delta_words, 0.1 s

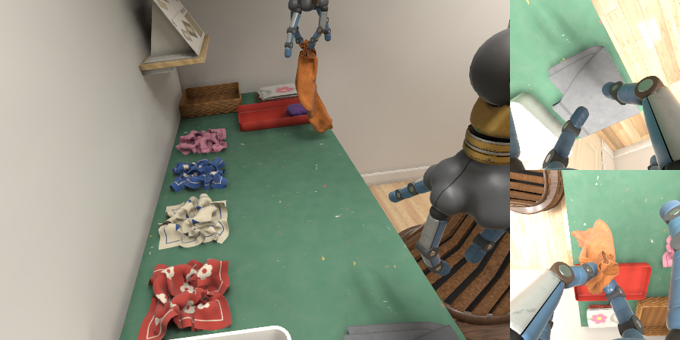R 154 258 1178, 0 100 0, -74 0 67, 2, tips 0 -6 178, 116 0 177, 3 16 177, -116 0 177. L 261 405 357, 0 100 0, 95 0 31, 35, tips 0 27 179, 146 0 157, 0 -27 179, -146 0 158. Base. Camera 644, -5 52 85, 99 10 0

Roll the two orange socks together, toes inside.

R left 4 down 3 away 11 cw 7 close 2t500518487i500500500m497474483r500500500 L right 0 open 1t500500500i500500500m500500500r500500500 B500500500
